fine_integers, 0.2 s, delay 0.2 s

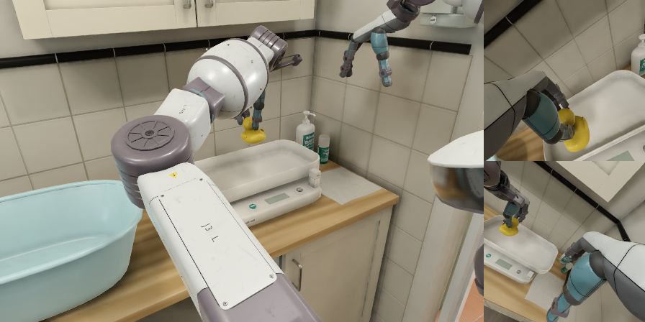R 718 -393 420, 0 0 -100, 100 0 0, 119, tips 21 -14 152, 30 130 154, 6 130 155. L 910 -140 287, 1 0 -100, -100 1 -1, 41, tips 22 -25 153, 30 -87 155, 6 -86 155. Camera 82 358 625, 78 -44 -44, -50 -86 -3
71767,-39339,41983,-22214,-22207,-14,11900,2126,-1354,15192,2996,12956,15362,573,13024,15452,90970,-13965,28655,-22060,22248,-162,4095,2150,-2478,15342,3007,-8668,15500,602,-8556,15465

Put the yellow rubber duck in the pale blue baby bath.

71748,-39356,42000,-22220,-22211,-1,11900,2124,-1353,15192,2996,12954,15362,572,13022,15453,89777,-3649,28874,-22105,22281,-43,2624,2165,-3347,15146,2959,-8014,15309,610,-8317,15406
